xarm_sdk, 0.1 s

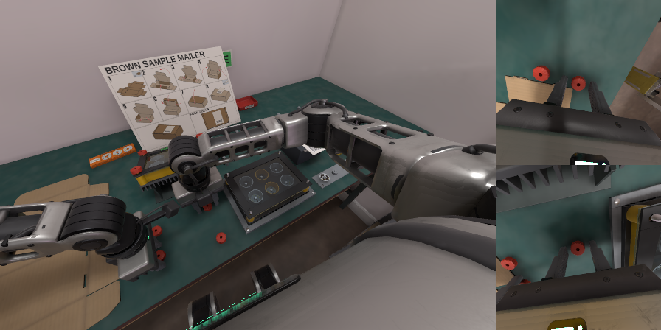R 361 -6 21, 0 -1 -100, 10 -99 1, 41. L 277 135 20, 0 0 -100, -99 -12 0, 41. Base. Head -23 50. Camera 111 -30 462, 59 -25 -77, -39 -92 0
right.set_servo_cartesian([360.7, -5.7, 20.7, 179.6, 0.1, 6.0])
right.set_gripper_position(319)
left.set_servo_cartesian([277.0, 135.4, 20.1, 180.0, 0.2, -83.4])
left.set_gripper_position(316)
base.move(0.0, 0.0, 0.0)
head.move(-22.7, 49.9)

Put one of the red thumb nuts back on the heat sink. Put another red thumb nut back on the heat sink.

right.set_servo_cartesian([360.7, -5.7, 15.7, 179.7, 0.0, 6.0])
left.set_servo_cartesian([277.0, 135.8, 16.1, 180.0, 0.2, -83.4])
base.move(-0.1, 0.0, 0.0)
